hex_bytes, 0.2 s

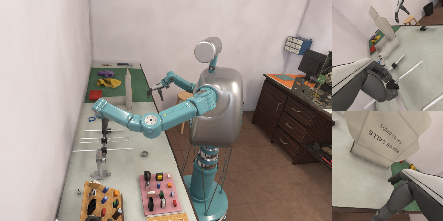R -13 784 1663, 0 100 0, -96 0 27, 96, tips 15 -12 123, 21 106 124, 4 106 125. L -282 745 1117, 0 100 0, 22 0 -97, 31, tips 15 -24 125, 22 -69 126, 5 -69 126. Base. Camera 886, 4 47 88, 100 -9 0

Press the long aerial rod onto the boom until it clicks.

8008008008008008000008008008008008008008008008007FF8077A07FD80E800AE18008008008008008007FF7F87F4800800800
